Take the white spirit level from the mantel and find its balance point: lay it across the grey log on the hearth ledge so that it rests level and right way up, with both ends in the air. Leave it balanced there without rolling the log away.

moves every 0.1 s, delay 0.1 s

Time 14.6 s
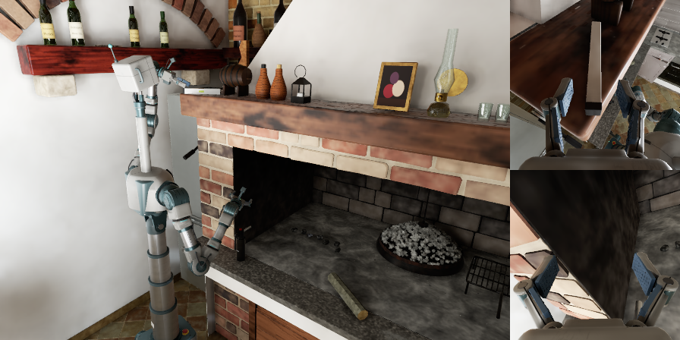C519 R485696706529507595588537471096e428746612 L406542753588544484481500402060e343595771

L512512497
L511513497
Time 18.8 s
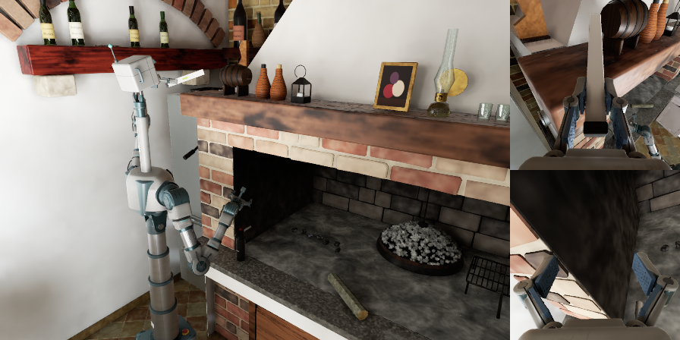C519 R485696706529507595588536470096e428746612 L391535741598513515515500401021e329596772

B497484498
B495475497
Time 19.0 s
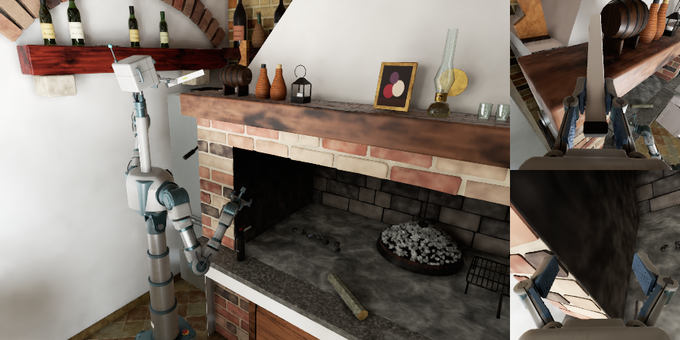C519 R485695705529508595588536470096e430746609 L391535741598513514515499401021e331596770

B493466497
B491459496
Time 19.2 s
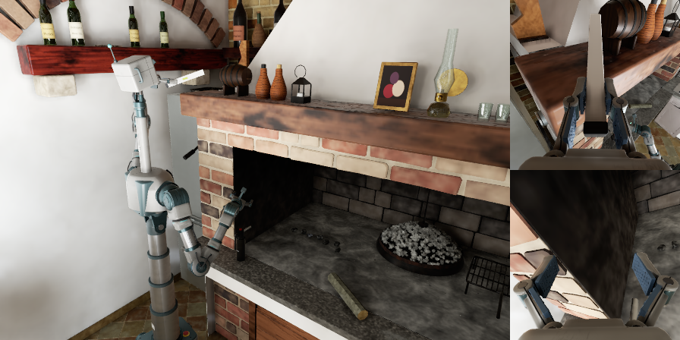C519 R487695700530508595588536470096e432745601 L393535737598512514514499401021e335595763

B489452495
B488447494
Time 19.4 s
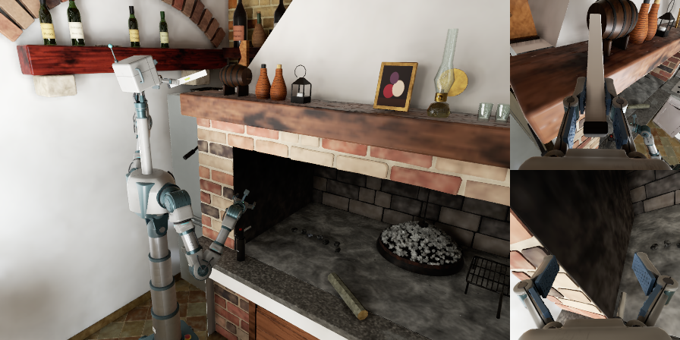C519 R491695693530508595588536469096e434745596 L397535729598513513514499401021e338595758

B487442494
B487439493
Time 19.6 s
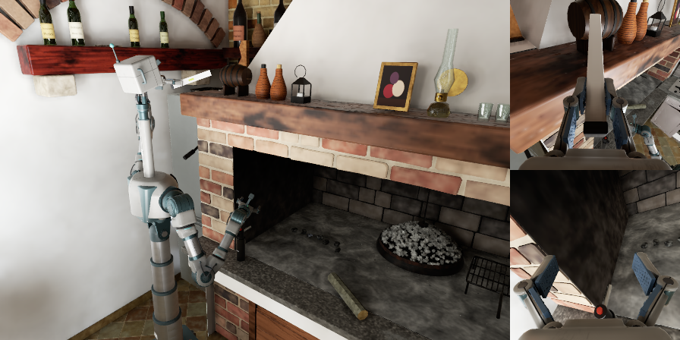C519 R499696676531507595588536468096e442745578 L406535712598513512513500401021e347595741

L497498500500500499500 B486436493
L497498501 B485434493
